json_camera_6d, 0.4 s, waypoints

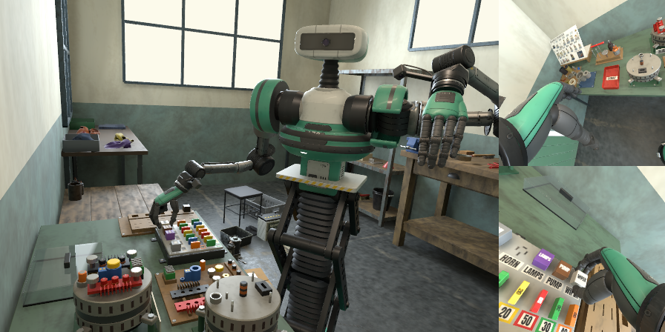R -305 207 1234, -9 98 19, -92 -1 -40, 26, tips 15 25 124, 25 65 126, 6 66 125, -10 43 56, -22 42 51. L 363 -21 703, -6 97 22, 49 -16 86, 96, tips 15 12 123, 21 -106 124, 4 -106 125, -13 -107 122, -28 -104 102. Base. Camera 554, 6 -97 -22
{"right": {"position": [-0.305, 0.207, 1.234], "rotation": [0.389, 0.213, -0.896, -0.917, -0.008, -0.400], "gripper": 0.026, "thumb": [0.015, 0.025, 0.124], "index": [0.025, 0.065, 0.126], "middle": [0.006, 0.066, 0.125], "ring": [-0.010, 0.043, 0.056], "little": [-0.022, 0.042, 0.051]}, "left": {"position": [0.363, -0.021, 0.703], "rotation": [-0.871, -0.163, 0.463, 0.487, -0.164, 0.858], "gripper": 0.096, "thumb": [0.015, 0.012, 0.123], "index": [0.021, -0.106, 0.124], "middle": [0.004, -0.106, 0.125], "ring": [-0.013, -0.107, 0.122], "little": [-0.028, -0.104, 0.102]}, "base": [0.000, 0.000, 0.000]}

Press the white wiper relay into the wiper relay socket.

{"right": {"position": [-0.305, 0.208, 1.235], "rotation": [0.389, 0.214, -0.896, -0.916, -0.009, -0.400], "gripper": 0.040, "thumb": [0.015, 0.019, 0.124], "index": [0.024, 0.072, 0.126], "middle": [0.006, 0.074, 0.125], "ring": [-0.010, 0.042, 0.060], "little": [-0.021, 0.040, 0.054]}, "left": {"position": [0.362, -0.020, 0.703], "rotation": [-0.871, -0.163, 0.464, 0.487, -0.164, 0.858], "gripper": 0.096, "thumb": [0.015, 0.012, 0.123], "index": [0.021, -0.106, 0.124], "middle": [0.004, -0.106, 0.125], "ring": [-0.013, -0.107, 0.122], "little": [-0.028, -0.104, 0.102]}, "base": [0.000, 0.000, 0.000]}
